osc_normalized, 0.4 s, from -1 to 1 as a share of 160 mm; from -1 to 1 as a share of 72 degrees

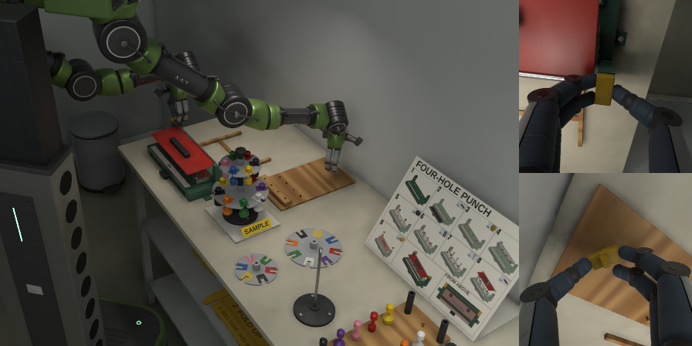R 473 -750 849, -3 -1 -100, -99 11 3, 26, tips 0 -24 145, 12 23 147, -12 15 145. L 529 -187 912, -6 4 -100, 69 72 -2, 12, tips 0 13 143, 12 -16 145, -12 -16 145. Base. Camera -1245 -863 2038, 79 17 -58, 22 -97 2

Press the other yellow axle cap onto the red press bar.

[-0.001, 0.002, 0.002, 0.000, 0.000, 0.000, 0.82, 0.000, 0.000, 0.000, 0.000, 0.000, 0.000, 0.000, 0.000, 0.000, -0.002, 0.001, -0.024, 0.000, 0.000, 0.000, 1.00, 0.000, 0.000, 0.000, 0.000, 0.000, 0.000, 0.000, 0.000, 0.000, 0.000, 0.000, 0.000]
